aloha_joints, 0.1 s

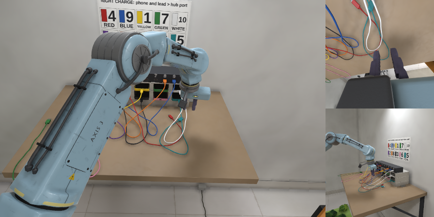R joints 2 49 -15 67 -1 69 -54, 716 -97 143, 13 4 -99, 27 -96 0, 23. Torso joints 537. Camera 15 -242 609, 78 27 -56, 36 -93 5
[0.034, 0.860, -0.260, 1.167, -0.025, 1.204, -0.946, 0.32, 0.537]

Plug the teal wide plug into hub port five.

[-0.011, 0.856, -0.303, 1.170, -0.009, 1.205, -0.813, 0.32, 0.537]
